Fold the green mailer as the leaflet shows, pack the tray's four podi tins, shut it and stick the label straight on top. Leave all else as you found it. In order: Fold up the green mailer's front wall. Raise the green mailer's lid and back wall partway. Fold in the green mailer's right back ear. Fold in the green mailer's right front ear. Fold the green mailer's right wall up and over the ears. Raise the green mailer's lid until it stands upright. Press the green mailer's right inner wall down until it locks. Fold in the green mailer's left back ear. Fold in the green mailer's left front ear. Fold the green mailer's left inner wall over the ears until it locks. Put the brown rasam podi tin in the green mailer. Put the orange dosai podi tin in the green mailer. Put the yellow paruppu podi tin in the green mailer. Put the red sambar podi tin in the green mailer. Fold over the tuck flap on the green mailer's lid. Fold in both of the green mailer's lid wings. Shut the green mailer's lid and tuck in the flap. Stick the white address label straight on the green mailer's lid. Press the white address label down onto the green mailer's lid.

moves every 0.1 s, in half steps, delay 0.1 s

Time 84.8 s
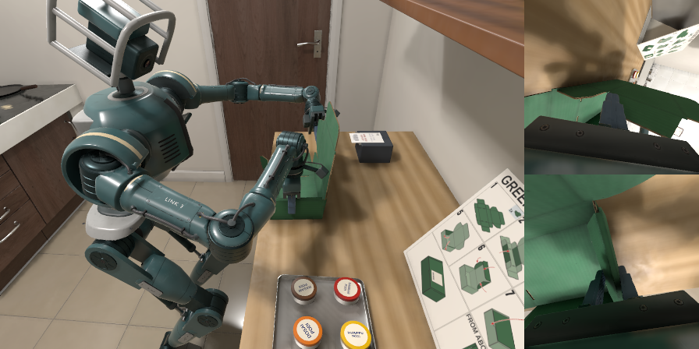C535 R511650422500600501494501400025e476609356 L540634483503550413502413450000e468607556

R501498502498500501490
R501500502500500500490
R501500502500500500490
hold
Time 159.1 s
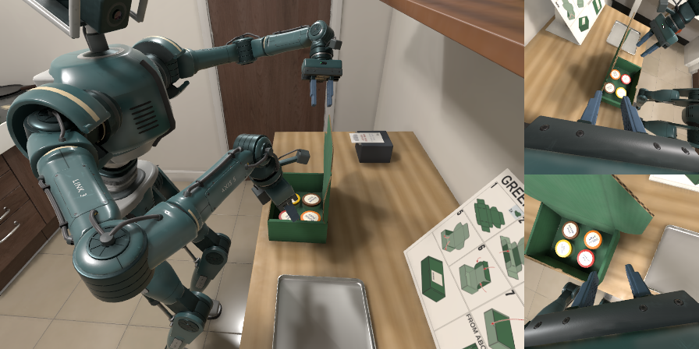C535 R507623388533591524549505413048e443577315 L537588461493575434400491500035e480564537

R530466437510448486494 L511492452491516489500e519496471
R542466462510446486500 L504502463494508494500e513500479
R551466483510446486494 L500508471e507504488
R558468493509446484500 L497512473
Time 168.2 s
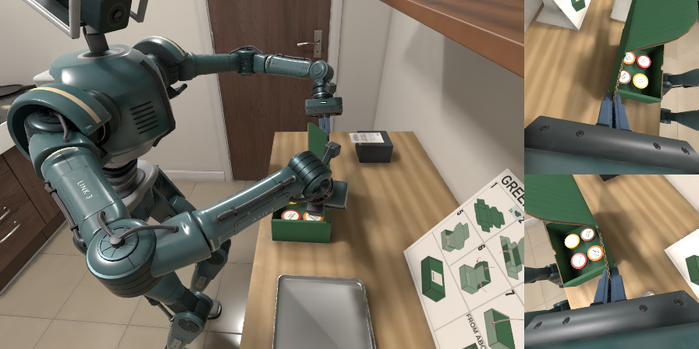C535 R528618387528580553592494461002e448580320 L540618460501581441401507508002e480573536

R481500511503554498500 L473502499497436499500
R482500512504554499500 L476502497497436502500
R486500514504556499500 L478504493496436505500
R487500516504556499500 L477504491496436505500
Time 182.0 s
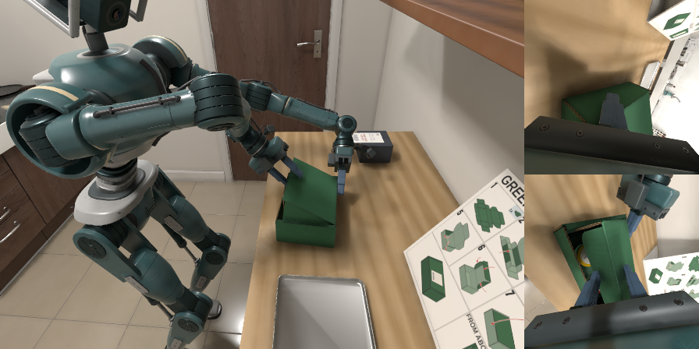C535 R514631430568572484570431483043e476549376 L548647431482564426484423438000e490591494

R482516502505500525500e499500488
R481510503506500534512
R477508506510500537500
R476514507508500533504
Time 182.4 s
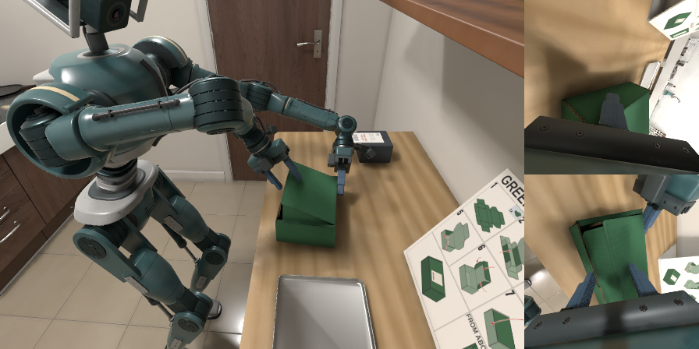C535 R510634430553584487582446480063e476549374 L548647431481564426484423438000e490591494

R481522503505500521500
R488528503501500509500
R491532501
R494530502
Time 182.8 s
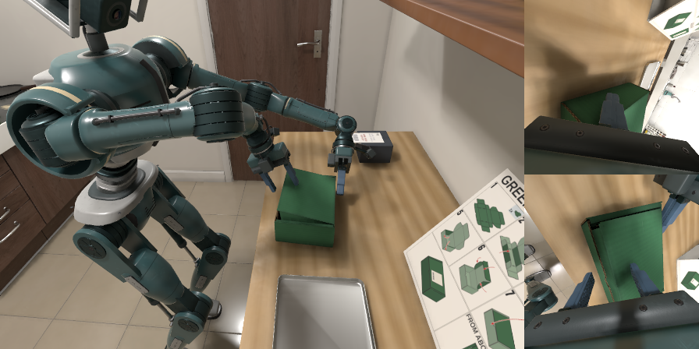C535 R507638431542590490588457479064e476552371 L548647431481564426484423438000e490591494

R496528501
R497528499
R498518501
R500508500
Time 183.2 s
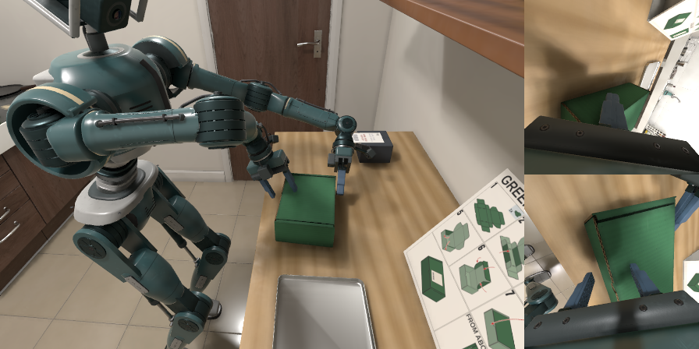C535 R506644431542590490588457479064e477556372 L548647431481564426484423438000e490591494

hold
hold
R493478500501500502492 L514490510
R486454500e496464491 L529478519
R485438496501504502482 L529462529
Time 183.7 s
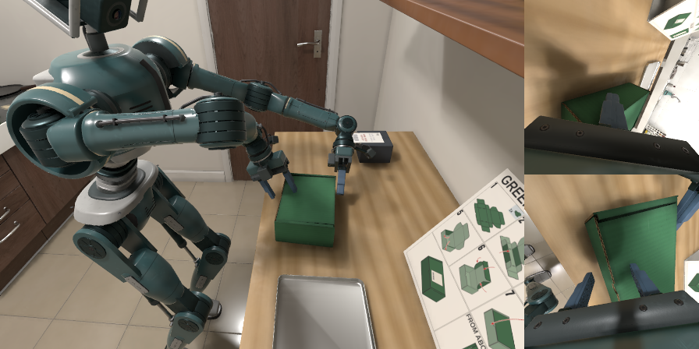C535 R506643431541591490588458479062e477556372 L549646432481564426485423438000e490590493

R486440486505510504500 L519444543
R487444477509518506485 L516434559502502496510
R490458461516530509500 L513444566509506482507e499474595
R494472444521542513485 L509466567518512466509e490474603
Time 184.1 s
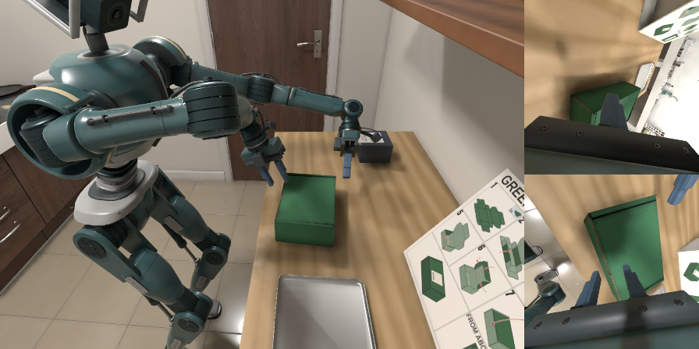C535 R502630429538592491587461471036e475548366 L554635441482565426483424437000e492585496

R497480435523548516500 L504488563523516456500
R497480435524550515493 L504504555524518450506
R495480436524550515500 L504512553526520449500
R496478437524548515500e463500424 L506512552526520449504
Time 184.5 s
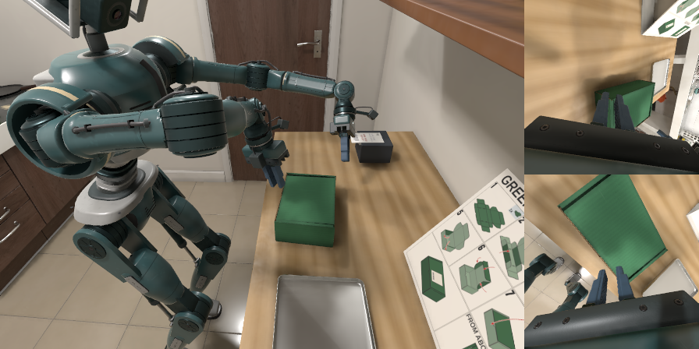C535 R501625416526596495575476439017e470547349 L555632454496579439456443430013e489580517

R498480439523548516500e460500426 L505508550524518450500
R498478439524548515500e456504431 L506508552524518450504
R496480437524548515500e451508431 L506508552525520447500
R497480442522546514500e453508440 L507508550525520447503
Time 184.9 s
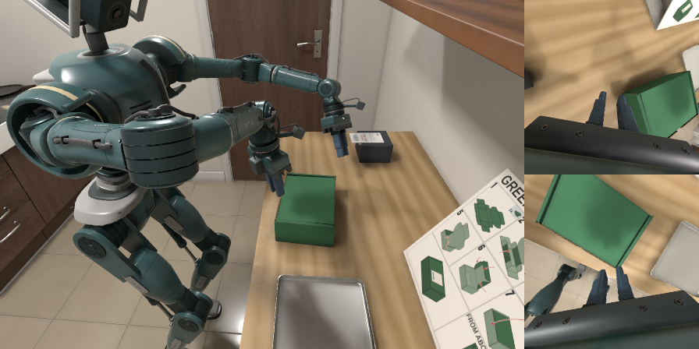C535 R501620403516599506549497413017e462548333 L557634465520586453431479431021e483578530

R500486464514530510500 L506506552523522448500
L506506552524522450500
L507506550524520450500
R500502500 L507506550523522448500
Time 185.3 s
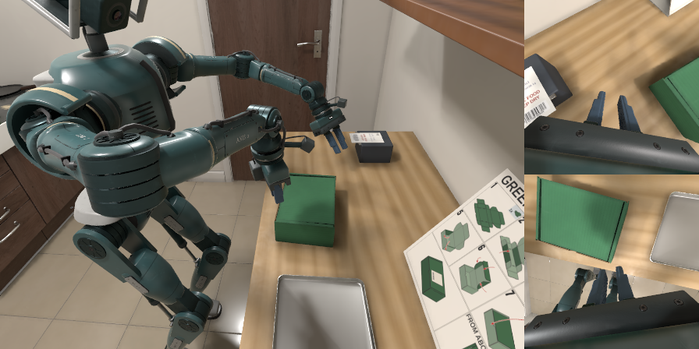C535 R501617395511598514529510405017e455549325 L558635476546581463420519443024e475577541

L506506552520522448500
L507504550521522449503
L509502552521522449500
L508500555520524448500
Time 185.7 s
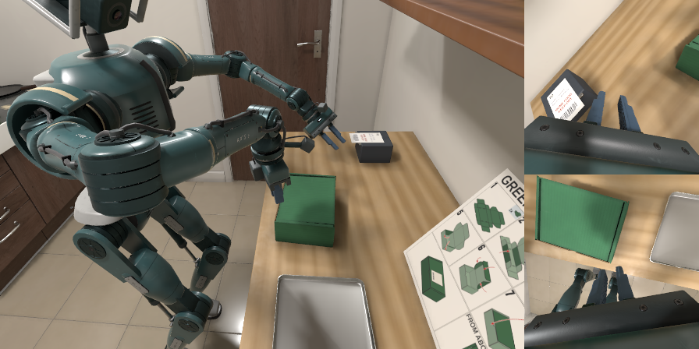C535 R501617395511598514529510405017e455549325 L559636486568565466427556462027e466578549

L510502561522524447500
L512500564521524449500
L514500570521524449500
L515500576521524452500
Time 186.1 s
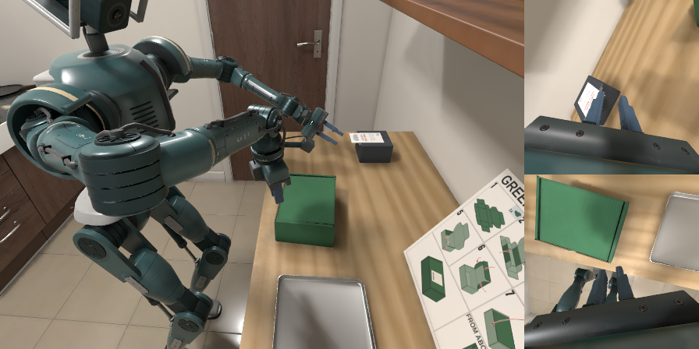C535 R500617395511598514529510405017e455549325 L561636498581543460448584485027e456585554

L514504585521524452500e462572482
L516500585520524451500
L518512555513516465500
L524516510504506485500
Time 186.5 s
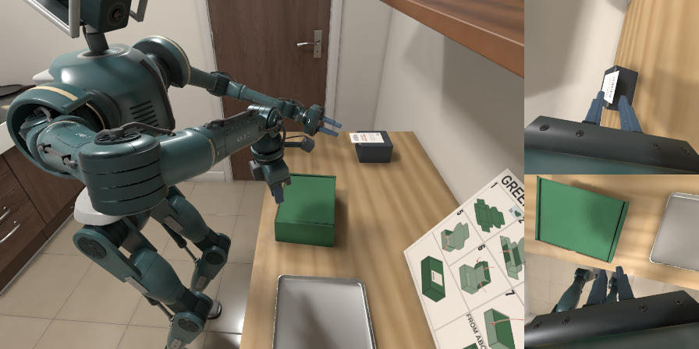C535 R501617395511598514529510405017e455549325 L564636515584521449480598506027e448599551

L518512488
hold
hold
L502498499
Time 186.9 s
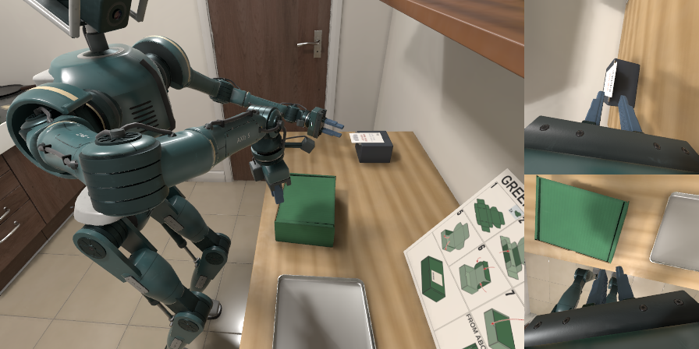C535 R501617395511598514529510405017e455549325 L567639516583516447486599508027e452603547

hold
hold
R496498501
hold
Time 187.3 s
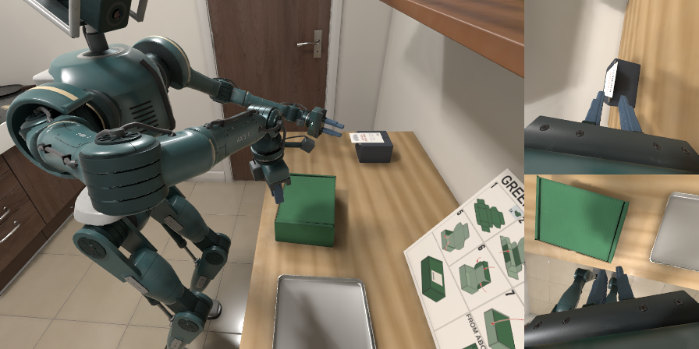C535 R500617395511598514529510405017e455549325 L568639516584516447486599508027e452603547

hold
hold
L515506490
L530510480
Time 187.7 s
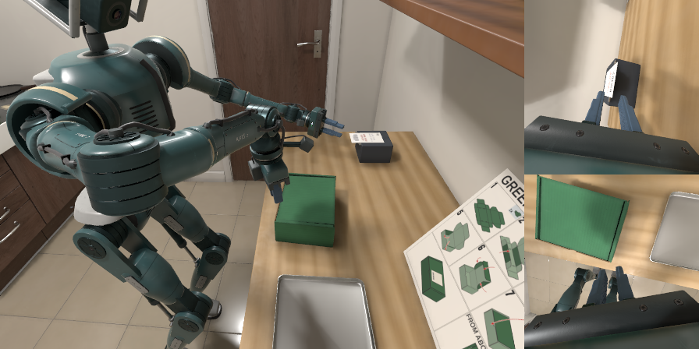C535 R500617395511598514529510405017e455548325 L568639516584516447486599508027e452603547

L533508478
L528504484
L523502487
L521500488
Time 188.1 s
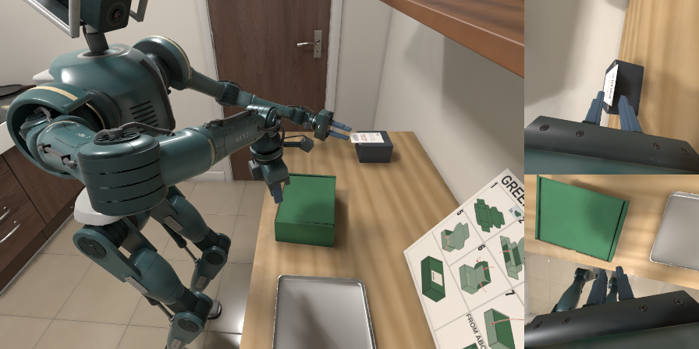C535 R500617395511598514529510405017e455548325 L574640512583516447486599508027e458604541

L513500491
hold
hold
L498500501500500500474
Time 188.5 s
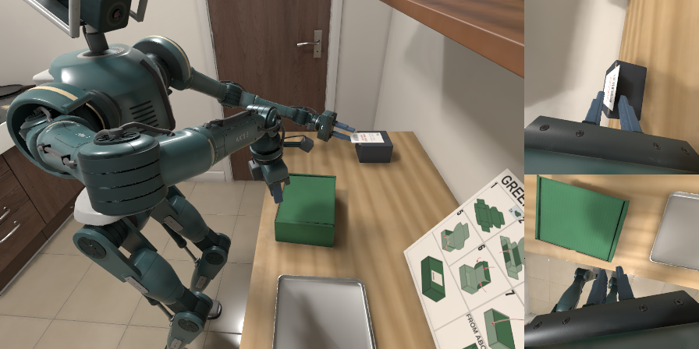C535 R500617395511598514529510405017e455548325 L577640511584516447486599508027e461604539

hold
L500500500
hold
hold
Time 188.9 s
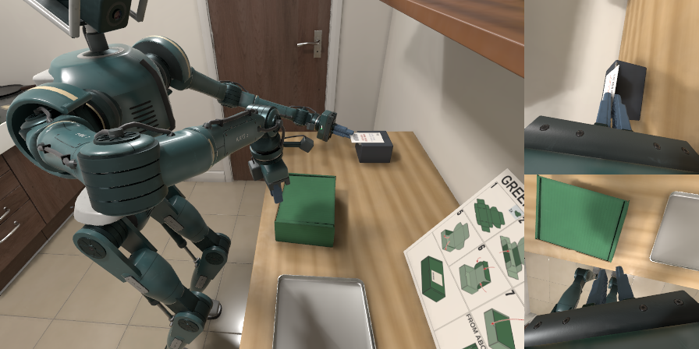C535 R500617395511598514529510405017e455548325 L577640511584516447486599508002e460604539

hold
hold
hold
L491502501
L482498502
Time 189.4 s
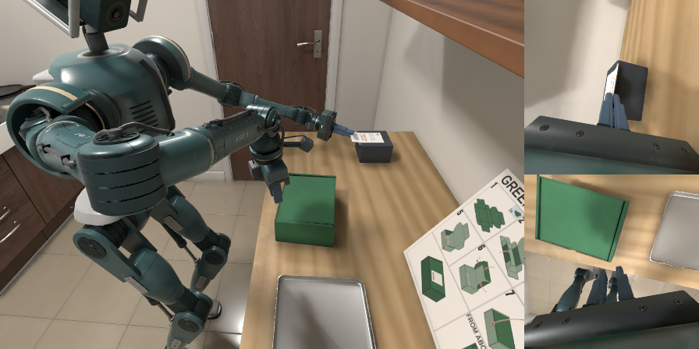C535 R500617395511598514529510405017e455548325 L577639511584515447487599508000e461605539

R500500500 L471488503
L466474506
L467456505
L466444499
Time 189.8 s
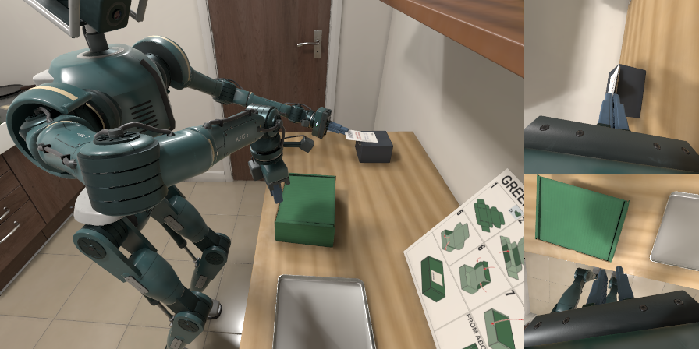C535 R500617395511598514529510405017e455548325 L571636511584516448486599508000e455603544

L458438477
L451446449500502500500
L444466420500504500500
L436486398500504500500
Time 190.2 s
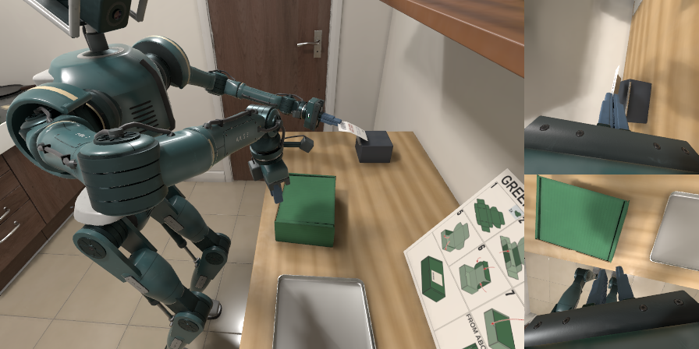C535 R500617395511598514529510405017e455548325 L561624504583516447486599509000e447596553

L434498390500504500500
L434498388500504500500
L435498389499504498500
L432498389500504500500
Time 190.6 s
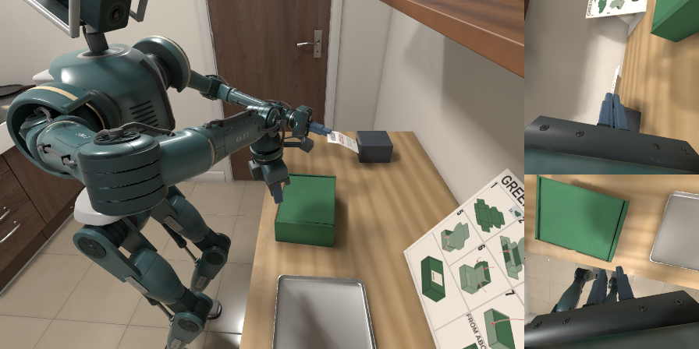C535 R500617395511598514529510405017e455548325 L547623481582516445486599509000e441601553

L434498390500504500500
L434498388500506500500
L435500389
L434498388500504500500
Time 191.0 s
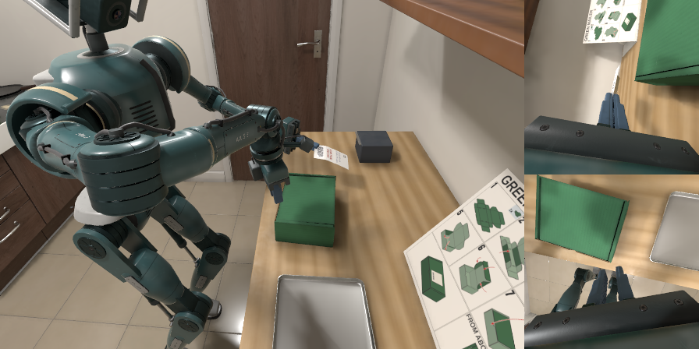C535 R500617395511598514529510405017e455548325 L533623458580516443487599509000e440610547

L431498387500506500500
R506500501503502501492 L434498390
R536504510508514504500 L438506397500504500500
R567508520513526508485 L445514407
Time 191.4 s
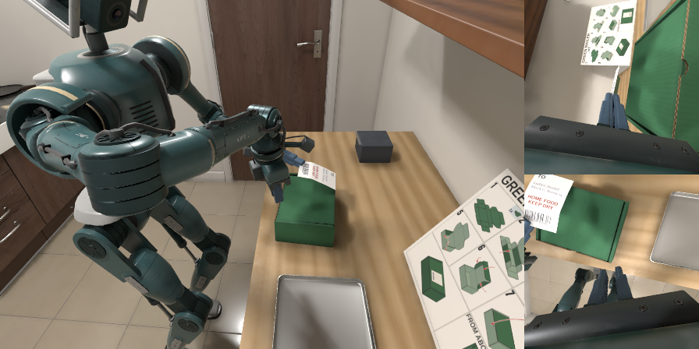C535 R501617395511598515528511405010e455549325 L519623434579516441487599510000e440622534

R580516533515530512500 L465530441500502500500
R577522542517532510500 L485546478
R570528550516532509500 L496546498
R565532553516532509500e539532558 L500536500
